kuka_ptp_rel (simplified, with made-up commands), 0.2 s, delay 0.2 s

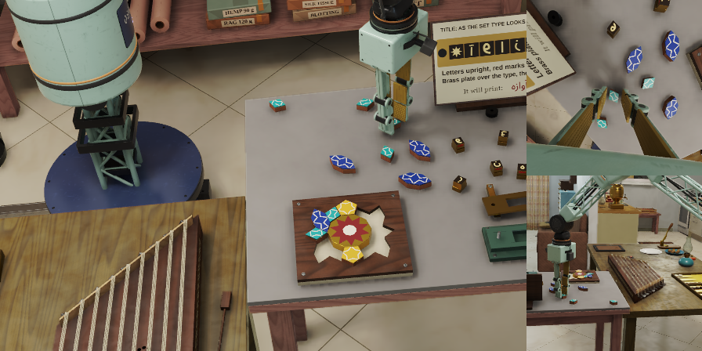R joints 37 54 81 0 46 5, 763 -550 35, -1 0 -100, -67 -75 0, 38. Torso joints 149. Camera 600 -1916 1257, -6 71 -70, 99 -2 -11

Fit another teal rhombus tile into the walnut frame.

PTP_REL {A1 -0.01, A2 -0.19, A3 0.47, A4 -0.04, A5 -0.71, A6 0.02}
GRIP(18.6)
